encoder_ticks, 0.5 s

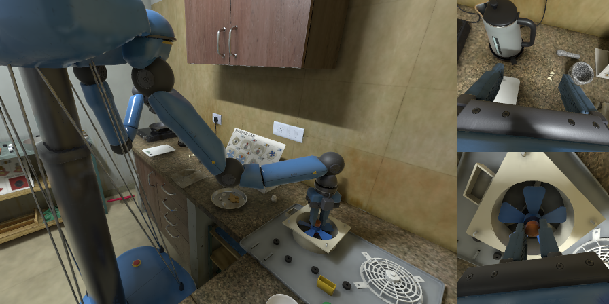R joints 55 32 74 0 -106 86, 389 -657 821, 0 0 -100, 63 -78 0, 24. L joints 28 10 134 27 -104 158, 512 338 1009, 70 -12 -71, -16 -99 0, 94. Torso joints 618. Base. Camera -283 -775 1326, 73 57 -39, 63 -78 3
2673,2410,2890,2047,845,3027,24,2370,2159,3577,2351,863,3851,94,618,0,0,2048

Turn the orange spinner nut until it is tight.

2673,2411,2888,2047,845,3741,20,2370,2159,3577,2351,863,3851,94,618,0,0,2048
